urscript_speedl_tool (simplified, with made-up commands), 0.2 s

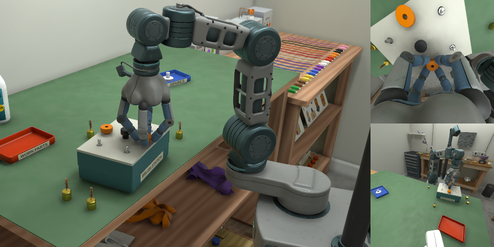R -71 489 933, 0 100 1, 100 0 -4, 23, tips 0 -20 156, 21 0 157, 0 21 156, -21 0 157. Base. Camera 1653, 2 44 90, 100 -5 0

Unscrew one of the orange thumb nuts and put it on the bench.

speedl(in_tool([0.000, 0.000, 0.000, 0.00, 0.00, 0.00]), a=5)
rq_move(243)
set_thumb([0.000, 0.000, 0.000])
set_index([0.000, 0.000, 0.000])
set_middle([0.000, 0.000, 0.000])
set_ring([0.000, 0.000, 0.000])
set_base([0.000, 0.000, 0.00])
